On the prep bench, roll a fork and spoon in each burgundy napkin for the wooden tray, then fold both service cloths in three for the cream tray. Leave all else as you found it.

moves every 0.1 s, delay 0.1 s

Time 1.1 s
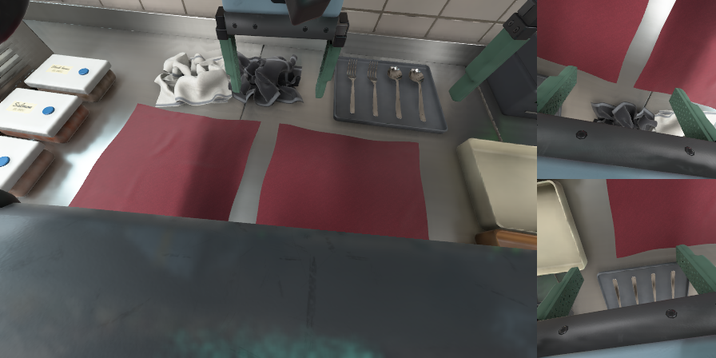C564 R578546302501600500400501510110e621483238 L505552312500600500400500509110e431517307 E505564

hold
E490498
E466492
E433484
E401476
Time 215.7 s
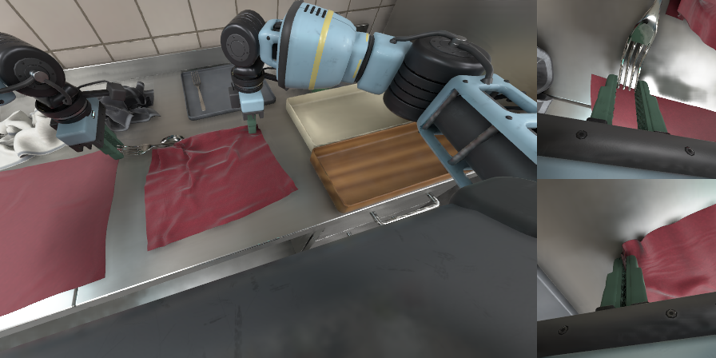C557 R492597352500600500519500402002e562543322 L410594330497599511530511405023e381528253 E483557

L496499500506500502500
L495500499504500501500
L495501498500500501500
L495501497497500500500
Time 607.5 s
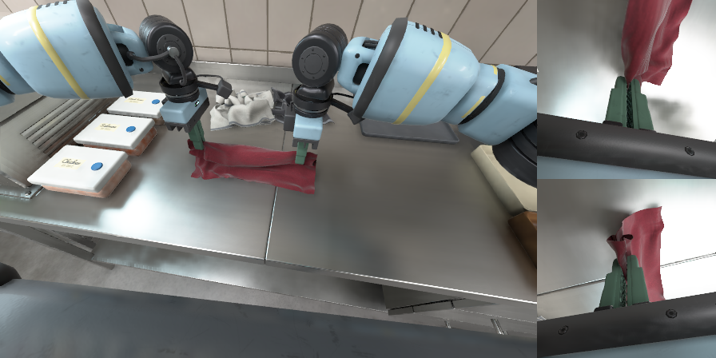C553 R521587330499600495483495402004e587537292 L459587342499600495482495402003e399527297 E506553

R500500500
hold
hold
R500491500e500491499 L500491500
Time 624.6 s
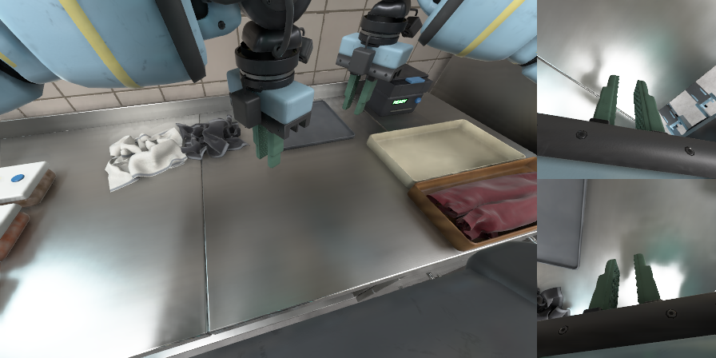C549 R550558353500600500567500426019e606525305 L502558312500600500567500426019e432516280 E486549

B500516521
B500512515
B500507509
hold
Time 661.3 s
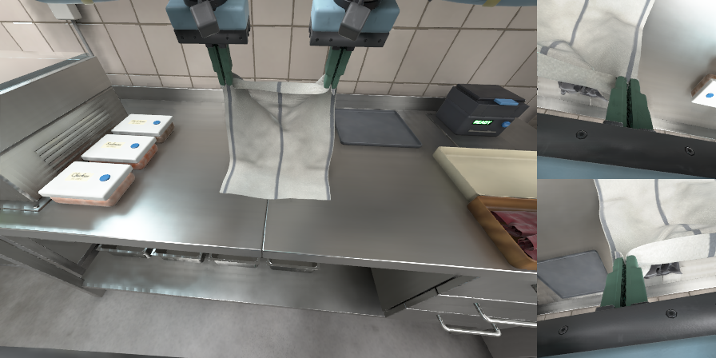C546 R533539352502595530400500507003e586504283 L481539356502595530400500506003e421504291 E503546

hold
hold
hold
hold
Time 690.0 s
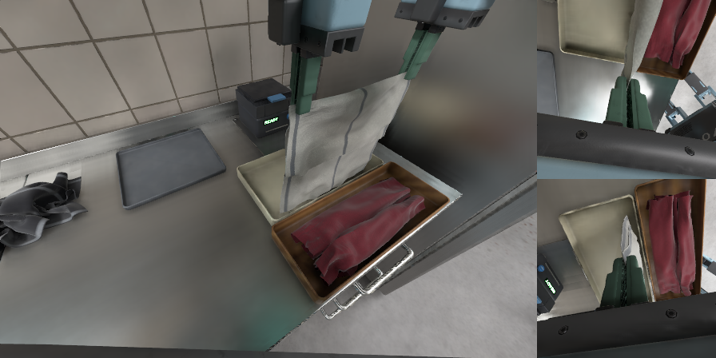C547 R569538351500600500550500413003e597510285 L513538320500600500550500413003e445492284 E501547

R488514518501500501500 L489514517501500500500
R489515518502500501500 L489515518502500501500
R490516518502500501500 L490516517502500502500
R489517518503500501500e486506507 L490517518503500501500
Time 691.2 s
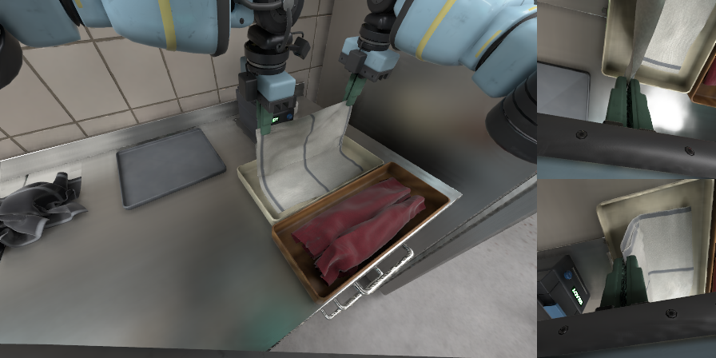C547 R555562374494599509549511414003e577523296 L499562342495599510549511414003e439504292 E501547

R497523506505500502500 L497522505505500503500
R499521502505500503500 L499521502506500503500
R500520500506500504500e528507496 L501521500506500503500
R503520496506500504500 L503520496506500503500
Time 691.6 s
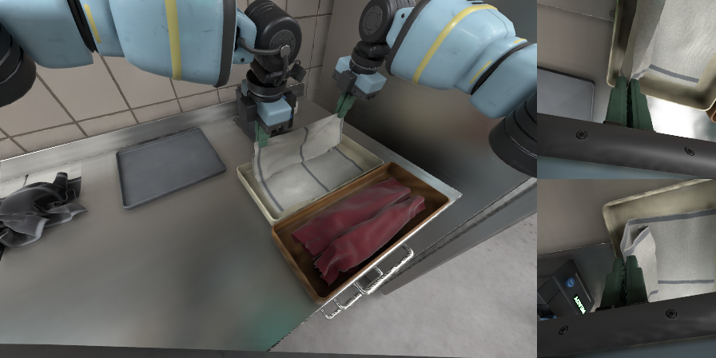C547 R553573377490598518549520415003e582528296 L497573345490598518548520415003e439507294 E501547

R505519492506500504500 L505519492506500504500
R506517489506500504500 L507517490506500504500
R507516488506500504500 L507516489506499503500e511495497
R508515487505500503500 L507515487506500503500
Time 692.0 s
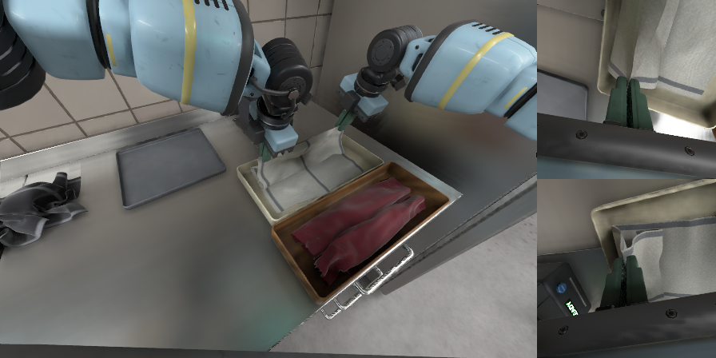C547 R555580374486596526548529417003e597532291 L499580342485596525547529417003e441507294 E501547

R508513487504500503500 L508513487505500503500
R508511486504500503500 L509512486504500502500
R509510486504500503500 L509510486504500502500
R509509486504500502500 L508509486503500502500
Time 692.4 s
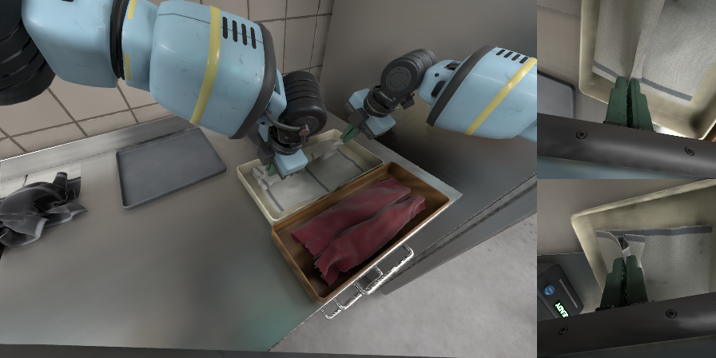C547 R559587367481592534546539420003e610535285 L503587335481592533546538420003e447505292 E501547

R507507488503500502500 L507507488503500502500
R504504493 L505504493
hold
L500501500
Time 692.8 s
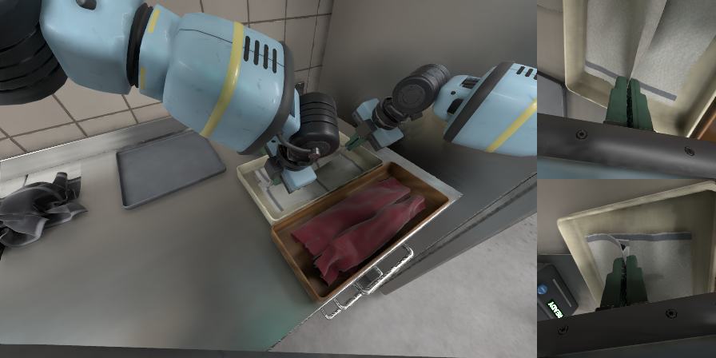C547 R561589363479590537545543421003e617537280 L506589332479591537545542421003e451504291 E501547

hold
hold
R499494502498500499500e495493503 L499493502499500499500
R498488504497500498500 L497487504497500498500
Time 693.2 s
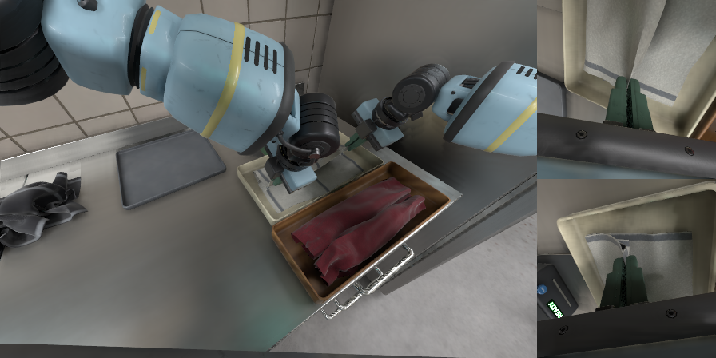C547 R562589363479591536545542421003e617537280 L506589331479591536545542421003e451504291 E501547

R496482506496500497500 L495483506496500498500
R495481507495500497500 L495481507495500498500
R495479510495500497500 L494479509494500497500
R494480511494500496500 L493479511494500496500
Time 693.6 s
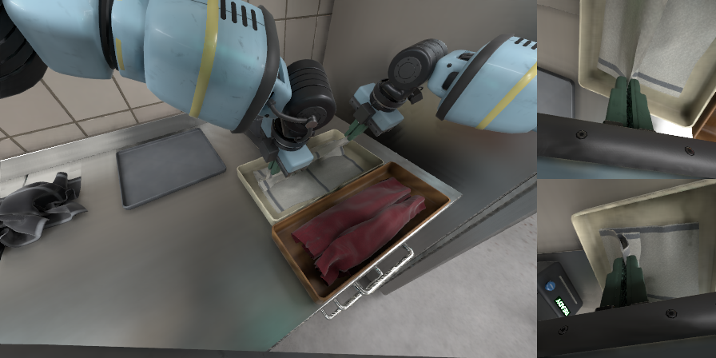C547 R560581366483594530546535419003e611533284 L504581334482594530546535419003e447503291 E501547

R492479512493500496500 L492479513493500496500
R491478514493500496500 L491478514493500496500
R491480515493500495500 L491480514493500496500
R491483514494500495500 L492483513493500496500
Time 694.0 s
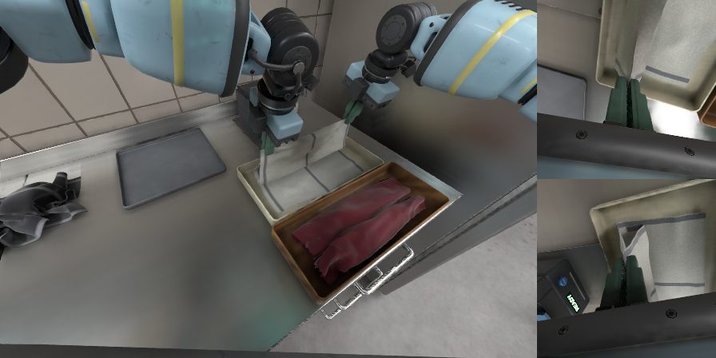C547 R557572372488597520548523416003e597528291 L500572340489597520548523416003e441504292 E501547

R493486512494500496500 L493486512494500497500
R495490510495500497500 L494490510495500497500
R497494509496500497500 L496494507496500498500
R498496506497501497500 L497495505497500498500
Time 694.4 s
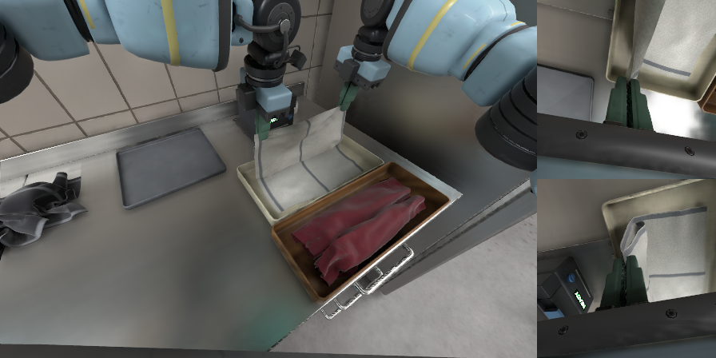C547 R553566377493599511550513414003e576525296 L497566345494599511549513414003e438506293 E501547

R498498502e462502501 L498497503
Re487501500
hold
R501500500500500500500
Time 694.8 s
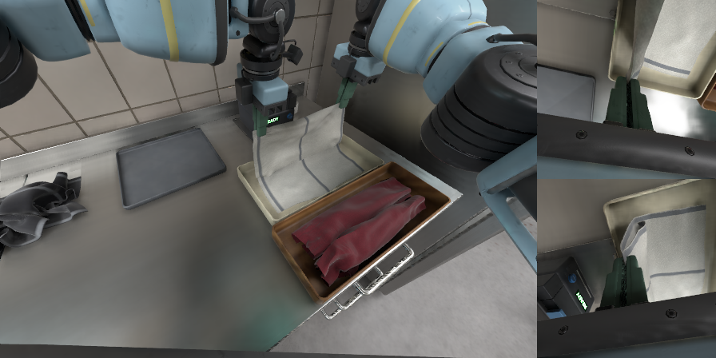C547 R553565378495599509549511414003e560526297 L497565346495599510549511414003e438507294 E501547

hold
hold
hold
L500500500499500500500
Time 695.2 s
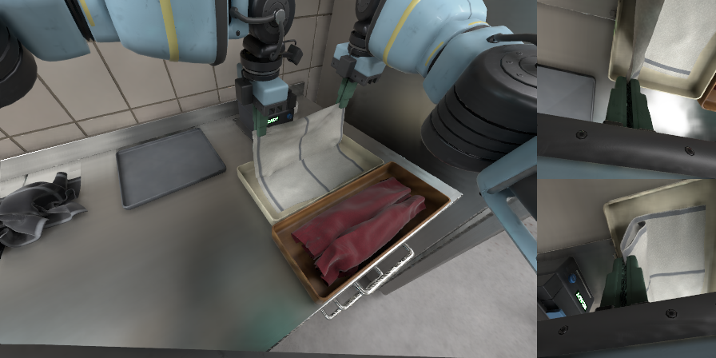C547 R553565378495599509549510414003e560526297 L497565346495599510549511414003e438507294 E501547

hold
hold
hold
R501503501501500501500e524499499 L501503498502500501500
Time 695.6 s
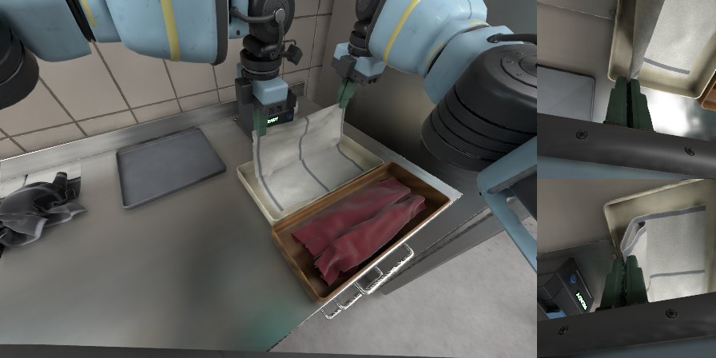C547 R553565378495599509549511414003e560526297 L497565346495599509549510414003e438507294 E501547

R502507499503500501500e549498499 L502507497503500502500
R505509494504500502500e556498496 L504509496504500502500
R505510491505500504500 L505510493505500503500
R506508488507500505500 L506509489507500503500e505490495
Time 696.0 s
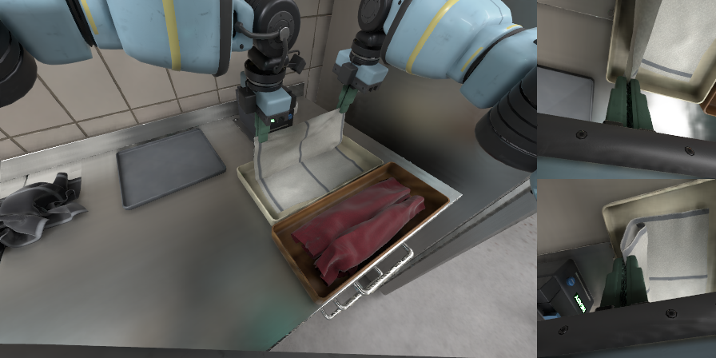C547 R554569377493599514549515414003e576526296 L498569344492599514549516414003e438507294 E501547

R508509485507500505500 L509509485508500504500
R510509483508500505500 L511509483508500505500
R511509482508500505500 L511509483508500505500
R511510482507500505500 L511510483508500504500
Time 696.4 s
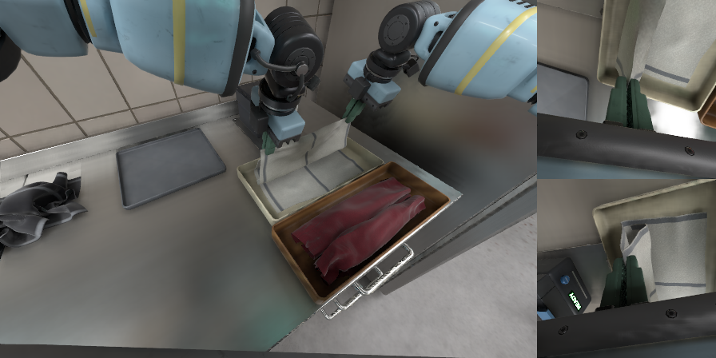C547 R558573370487596526547529417003e599527290 L502573338486596525547529417003e442502291 E501547

R510510483507499505500 L510510483507500504500
R509510485507499505500 L509510485506500504500e514498498
R508511487506500504500 L508511487506500504500e511504501
R506511489505500503500 L507511489505500503500e510505501
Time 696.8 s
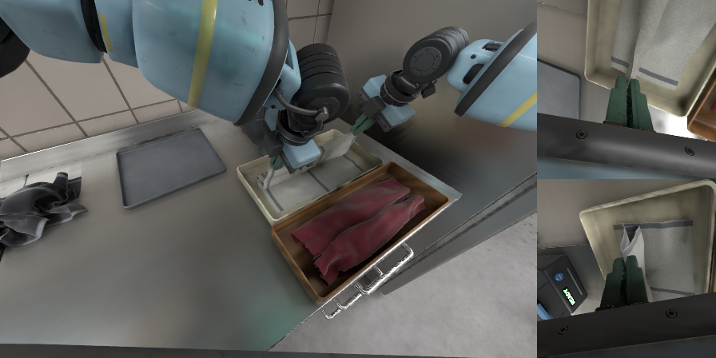C547 R562577364480592535546540421003e615531281 L505577332480592534545540420003e448500289 E501547

R505510491504500503500 L506510491505500503500e511502499
R503505494 L503505494
R502502497501500501500
hold
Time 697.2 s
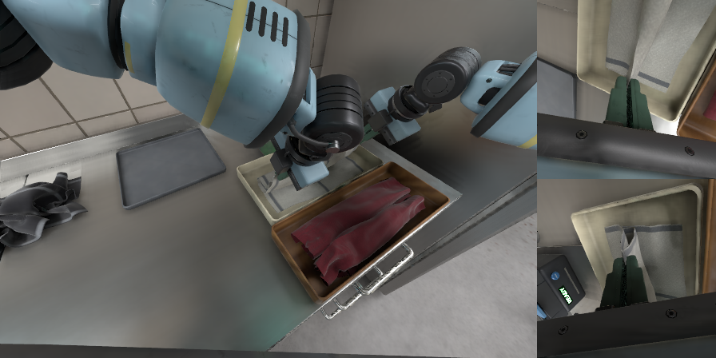C547 R564581360477588541544547423003e622534275 L508581328477588541544547423003e452501289 E501547

hold
hold
hold
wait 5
R502505496 L503505496501500500500
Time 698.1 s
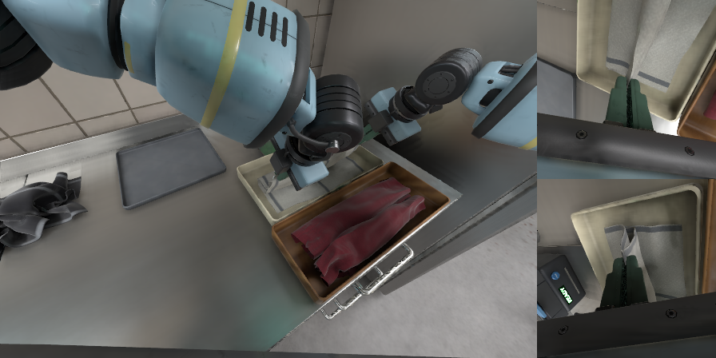C547 R564581359477588541544547423003e622534275 L508581328477588541544547423003e452501289 E501547

R505510492 L505510492
R507514490501501501500 L506513490501500501500
R507515489502501501500e510504490 L507515491501501501500
R507518489e511504488 L506518491501501501500
